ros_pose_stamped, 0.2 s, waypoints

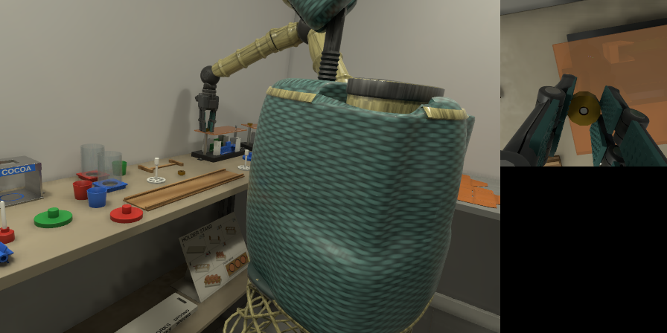R 815 -180 149, -1 1 -100, -16 -99 -1, 26. Base. Camera -460 670 404, 72 -64 -26, -64 -76 10
pose: {position: {x: 0.8152, y: -0.1805, z: 0.1492}, orientation: {x: -0.997, y: 0.079, z: 0.004, w: 0.003}}
gripper: {position: 0.0264}
base: {forward: 0.0000, left: 0.0000, turn_left: 0.000}

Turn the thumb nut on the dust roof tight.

pose: {position: {x: 0.8162, y: -0.1825, z: 0.1481}, orientation: {x: -0.942, y: 0.337, z: 0.004, w: -0.004}}
gripper: {position: 0.0000}
